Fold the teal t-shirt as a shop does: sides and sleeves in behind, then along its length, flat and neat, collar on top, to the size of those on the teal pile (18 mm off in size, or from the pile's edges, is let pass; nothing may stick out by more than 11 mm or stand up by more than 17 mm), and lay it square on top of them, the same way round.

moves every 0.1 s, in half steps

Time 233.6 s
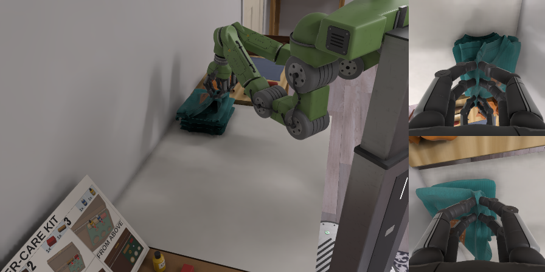C535 R513699631481598494591515460001t518493646i518510647m482508647r482493648e591649595 L502687597481598507410479538000t519509644i518493643m482493643r482509644e551664536

R502494500498502502500 L500488500498502502500
L500492500
L502496500
hold
hold
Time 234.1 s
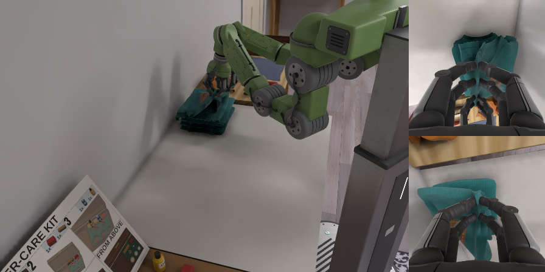C535 R513699631480598494590515460001t518493646i518510647m482508647r482493648e591649596 L501686597480598507410479539000t519509644i518493643m482493643r482509644e550663537

hold
hold
R502496500500502500500 L500494500
R502494500498502502500 L496488503500502502500
R500492498498502502500 L493484505500504502500
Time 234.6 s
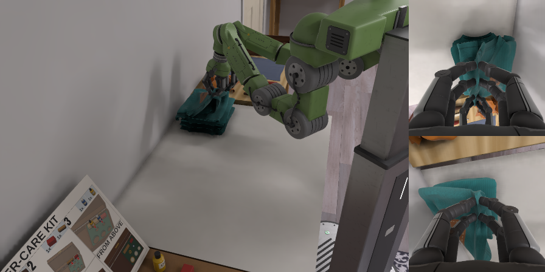C535 R513698631480598493590516459001t518493646i518510647m482508647r482493648e591649596 L500685598480598507411479540000t519509644i518493643m482493643r482509644e550662537

R500490498498504502500e496498503 L493484505500504502500e493484507
R498490500499504504500e499500504 L491482505500504502500e493484509
R498488500499504504500e501498506 L489480506501504504500e492484511
R498488498499504504500e498500502 L489480506501504504500e492484511
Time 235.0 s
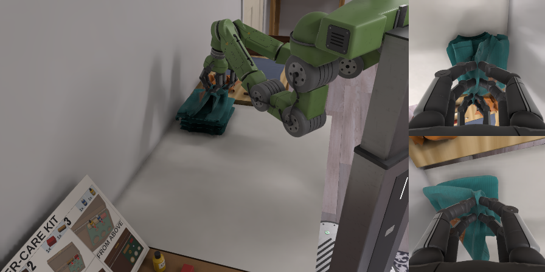C535 R511696631477597492588517456001t518493646i518510647m482508647r482493648e591649596 L498681600478597507412477542000t519509644i518493643m482493643r482509644e549659539

R498488498499504504500e498502502 L489478508501504504500e492482511
R500490498497504505500e498504502 L489480508e492482511
R498488500497504505500 L489480508499504504500e492484511
R498488500499504504500 L491480505
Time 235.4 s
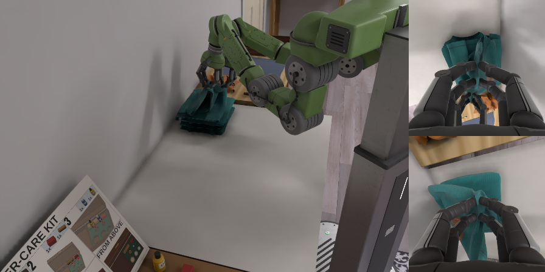C535 R510694631474596491586519453001t518493646i518510647m482508647r482493648e591650597 L495678602476597507414476545000t519509644i518493643m482493643r482509644e547655541

R500490498498504502500 L493482505500504502500
R500492498498502502500 L492484503500504502500
R500494498498502502500 L494488503
hold
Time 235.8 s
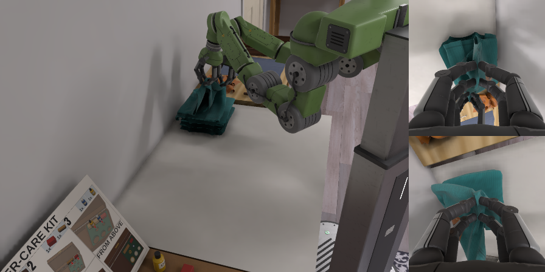C535 R509692631472596490585520451001t518493646i518510647m482508647r482493648e591650597 L493675603476597507415475547000t519509644i518493643m482493643r482509644e546653542

R504498499 L502496500
R504498499
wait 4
R502498500 L500494500500502502500
R500496498500500502500 L498488502
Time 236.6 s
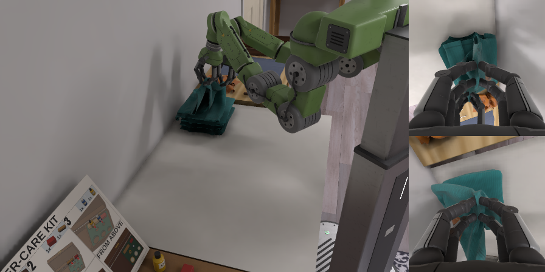C535 R509692631472596490585520451001t518493646i518510647m482508647r482493648e591649597 L492675603475597508415475547000t519509644i518493643m482493643r482509644e546653543

R498492498500502502500 L497486505500502502500
R496492501498502502500 L495484505500502502500
R494492501499502504500 L493482505499502504500
R494490501499504504500 L491480507499504504500
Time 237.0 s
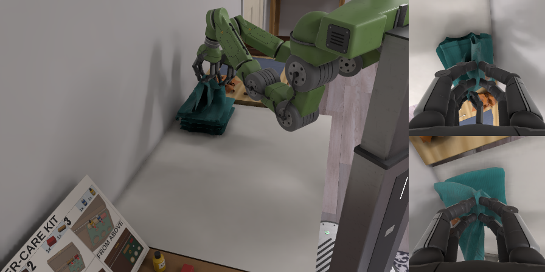C535 R508691631470595490584521450001t518493646i518510647m482508647r482493648e591649597 L490672604474596507417473548000t519509644i518493643m482493643r482509644e544651544

R494490499499504504500 L491480507
R494490499 L491480507501502504500
R494490499500502502500 L491480507501504504500
R494490501499504504500 L491480507501504504500
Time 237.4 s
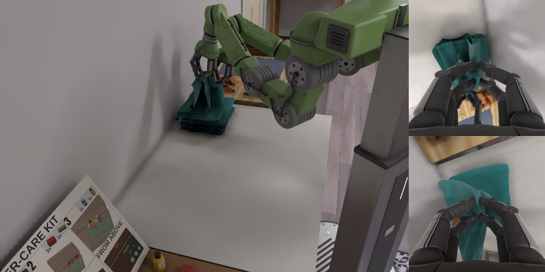C535 R505689631468594490582522447001t518493646i518510647m482508647r482493648e590647598 L488668606472596507418472551000t519509644i518493643m482493644r482509644e543648547

R496490501 L493480505
R498492500498502502500 L495484505498502502500
R498494498500502502500 L495486505498504502500
R498496498500502502500 L497486505
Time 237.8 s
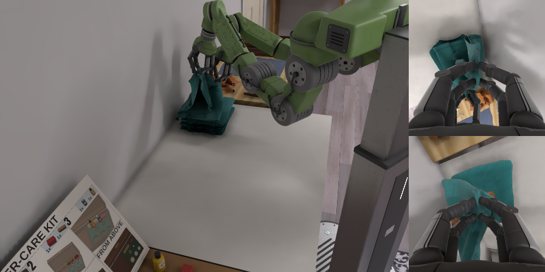C535 R504687631465593489581524446001t518493646i518510647m482508647r482493648e590647598 L485665608470595507420471553000t519509644i518493643m482493644r482509644e541646549

hold
hold
hold
hold
hold
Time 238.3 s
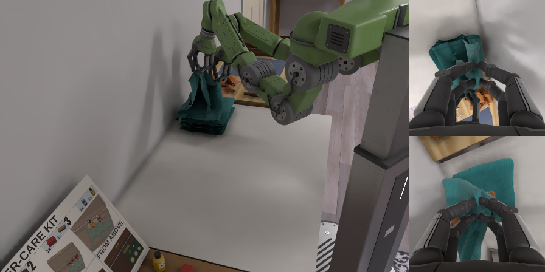C535 R503687631465593489580524445001t518493646i518510647m482508647r482493648e589647598 L485664608470595507420471553000t519509644i518493643m482493644r482509644e541646549

hold
hold
hold
L502496498500500502500
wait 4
R504498499
R502496500500500502500 L500492500
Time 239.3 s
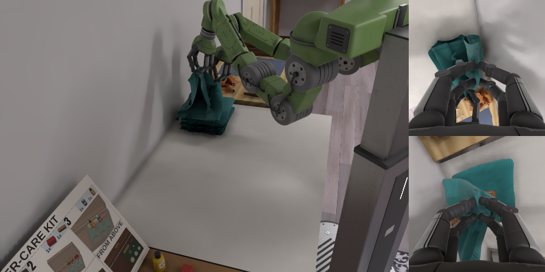C535 R503687631465593489580524445001t518493646i518510647m482508647r482493648e589647598 L485664608469595507421470553000t519509644i518493643m482493644r482509644e541646549

R500494498500502502500 L496488503
R498492498e496496501 L494484503500502500500e493482505
R498490498500502502500e494496501 L492482503498502502500e493480505
R495488497501504504500e496494501 L488482504498502502500e491482507
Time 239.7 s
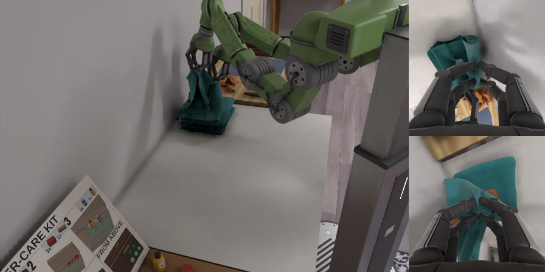C535 R502685631464592489579525444001t518493646i518510647m482508647r482493648e589646598 L483662609469595507421470554000t519509644i518493643m482493644r482509644e540643550

R495488497501504504500e498496500 L489484506498504502500e489480510
R493488497500504502500e494492503 L487482506e489482510
R494490499498504502500e494492503 L484486504500502502500e487486510
R494492499499504504500 L483490507500504502500e487488510
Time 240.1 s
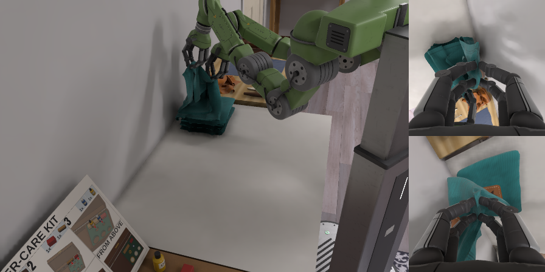C535 R500683631461592490577526442001t518493646i518510647m482508647r482493648e588646598 L479659610468595506423470556000t519509644i518493643m482493644r482509644e538639552

R494494501501504504500 L483494507498504502500
R492494501500504502500 L483496507498504502500
R492494501500504502500 L483496507500504502500
R494496501500504502500 L483496505
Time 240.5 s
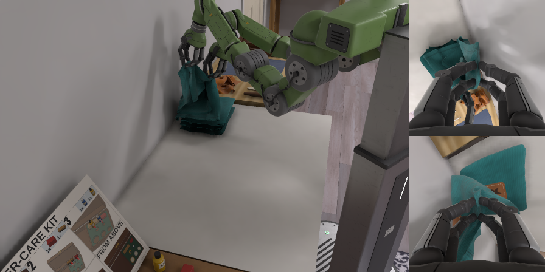C535 R497682631459591491574528439001t517493646i518510647m482508647r482493648e588644598 L475659612467594506425470559000t519509644i518493643m482493643r482509644e535637554

R494496501500504502500 L484498504500502502500
R494496501 L486500504500504502500
R496496501500502502500 L486500504
R498498500498502502500 L488500504500502502500
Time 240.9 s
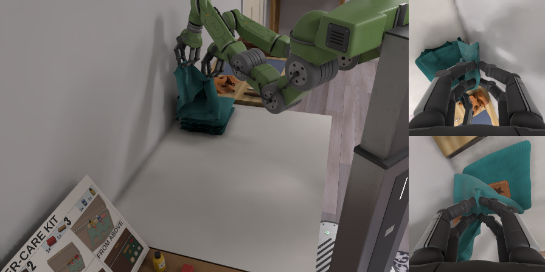C535 R495681631458590492573528438001t517493646i518510647m482508647r482493648e587643598 L471660613467594506426470560000t519509644i518493643m482493643r482509644e533637555

R498498500 L492498503
L498498500
hold
hold
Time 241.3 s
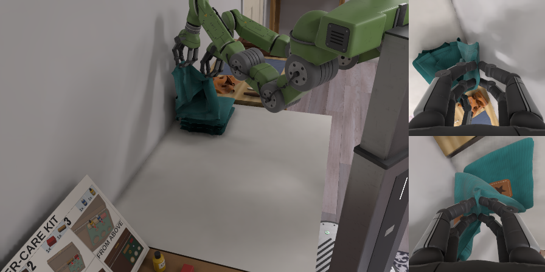C535 R494681632457590491572528437001t517493646i518510647m482508647r482493648e586642598 L469660614466594506427469561000t519509644i518493643m482493643r482509644e532637555

hold
hold
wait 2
R504502499 L504502499
R504504501502500500500 L504506499
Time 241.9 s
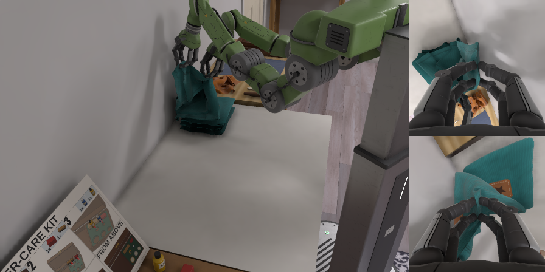C535 R494682632457590491572528437001t517493646i518510647m482508647r482493648e586642598 L469661614466594506427469561000t519509644i518493643m482493643r482509644e532637555

R506506501504500499500 L504508497502498500500
R506506501504498499500 L504510497
R506508501 L504512497502498500500
R507508503504498501500 L504512497502496500500
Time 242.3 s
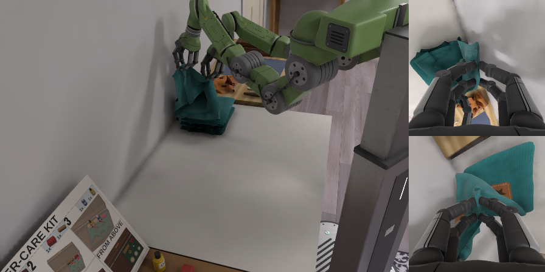C535 R495684632458590493573529438001t517493646i518510647m482508647r482493648e587643598 L469663614466594507426469559000t519509644i518493643m482493643r482509644e533639555

R507510503504496501500 L504516497502496500500
R507510503504496499500 L504516497502498500500
R507510503504498499500 L504516497504498499500
R506512501504498499500 L503518495504496499500
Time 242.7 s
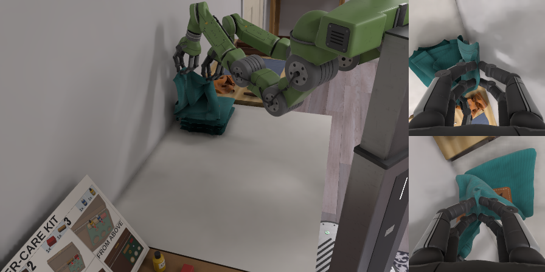C535 R495686633458590494574531441001t517493646i518510647m482508647r482493648e587645598 L469668614467594508424468557000t519509644i518493643m482493643r482509644e533643554

R508512501506496499500 L505520495502496500500
R509512503506496499500 L507520495502496500500
R510512500504496499500 L509520495502496500500
R514512500504496499500 L513518492502496500500
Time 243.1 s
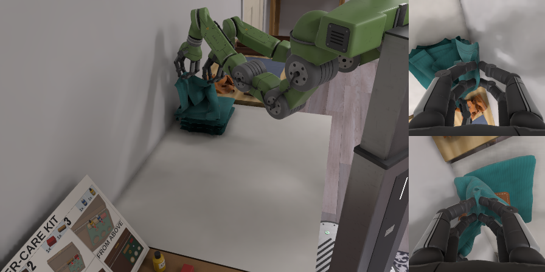C535 R497690634459591496577533445001t518493646i518510647m482508647r482493648e588647597 L470673613467594508422468554000t519509644i518493643m482493643r482509644e534646552

R516512500504496499500 L517520491504494499500
R516510500504496499500 L517520491
R518510497504496499500 L519518489502496500500
R518510497504496499500 L521518489502496500500
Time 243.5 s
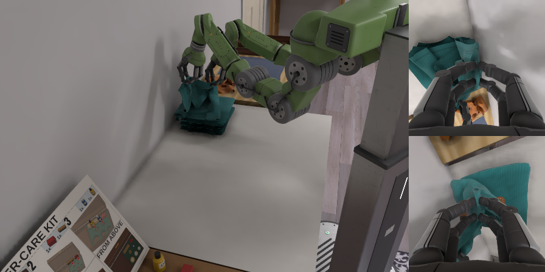C535 R500692634459591498578534448001t518493646i518510647m482508647r482493648e590652596 L474677611467594509420467550000t519509644i518493643m482493643r482509644e537651550

R518510497504496499500 L521518489502496500500
R518510497504496497500 L521516489502496500500
R516508498 L519514489502496500500
R514506496504498499500 L517510491
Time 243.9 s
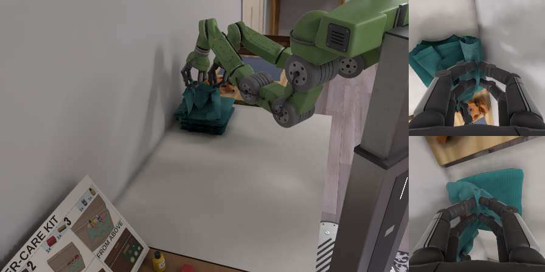C535 R503695633460592499580534450001t518493646i518510647m482508647r482493648e592655595 L478681609467594510419466547000t519509644i518493643m482493643r482509644e540655547

R514506496504498499500 L515510492500498500500
R512504496 L513508492
R508502499500498500500 L510504497502498500500
hold
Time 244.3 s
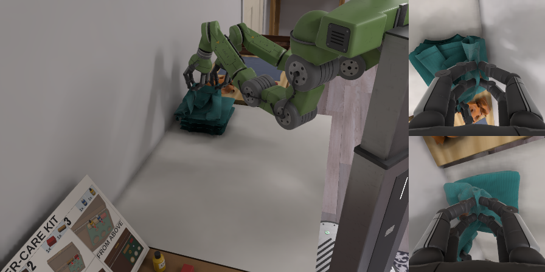C535 R504696633461592499581534452001t518493646i518510647m482508647r482493648e593657594 L480683608467594510418466546000t519509644i518493643m482493643r482509644e542658545

hold
hold
hold
R506500499 L505500495
R508502499502498500500 L511504494500498500500
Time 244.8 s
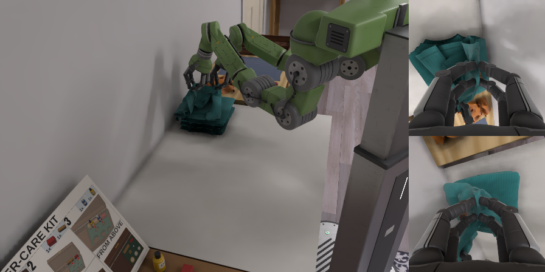C535 R504696633461592499581534452001t518493646i518510647m482508647r482493648e593658594 L480683607467594510418466546000t519509644i518493643m482493643r482509644e542658545

R510502498 L513508494
R510502497502498502500 L513508494500496502500
R512506498502496502500 L515510492502496502500
R512506498504496499500 L517512491502496502500
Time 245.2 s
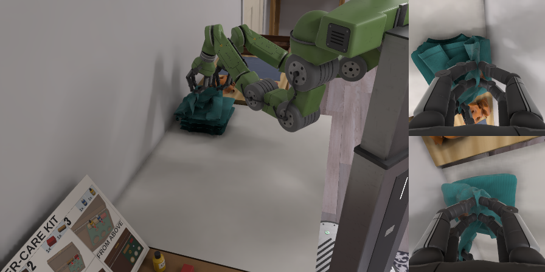C535 R506697633460592500582536455001t518493646i518510647m482508647r482493648e595660594 L482686606466593510417465543000t519509644i518493643m482493643r482509644e544660543

R512504498504496499500 L519512491502496502500
R512506496502496502500 L519512491
R512506498502496502500 L519514489500496500500
R512506498504496499500 L519514489502494502500
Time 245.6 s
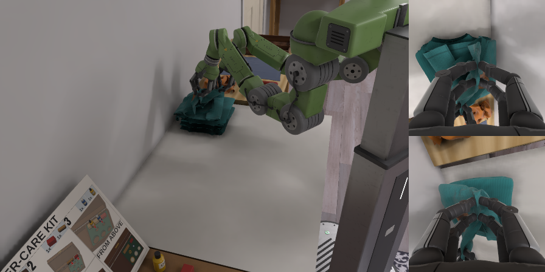C535 R508699633460592501583537458001t518493646i518510647m482508647r482493648e597662593 L486689604465593510416464540000t519509644i518493643m482493643r482509644e547663540

R512504498504496499500 L519514491
R512506496504496501500 L521514491502496502500
R512506496504496501500 L521514489502496502500
R512504496504496499500 L519514489502496502500
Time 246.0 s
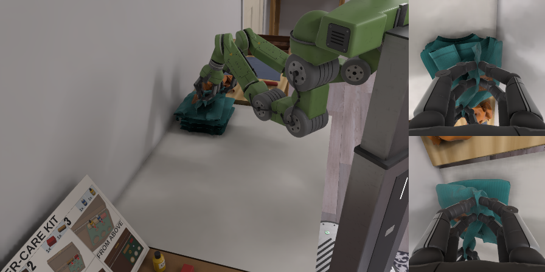C535 R510700632460591503584538462001t518493646i518510647m482508647r482493648e599665592 L490693602463592511415462537000t519509644i518493643m482493643r482509644e551667537

R512504498504496499500 L517512491504496501500
R512504498 L517512491504496499500
R510504497502498502500m500454462 L517510491502496500500
R508502497504498501500 L517510491502498502500
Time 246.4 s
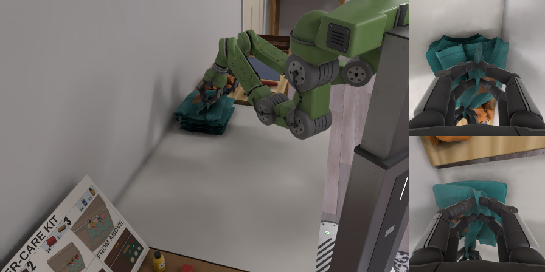C535 R512702632459591504585540464001t518493646i518510647m482508647r482493648e600667591 L493695600462592512415461534000t519509644i518493643m482493643r482509644e553670534

R508502499504498499500 L515508494502498502500
R508502499502498500500 L511508494
hold
L504500497
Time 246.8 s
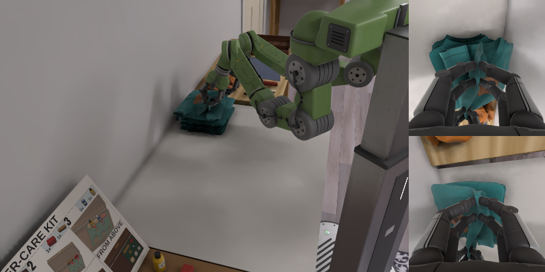C535 R513702632459591505585540466001t518493646i518510647m482508647r482493648e601668590 L495697599462592512414460533000t519509644i518493643m482493643r482509644e555672532

hold
hold
R504498497
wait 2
R504500499502498500500 L506502497502498502500
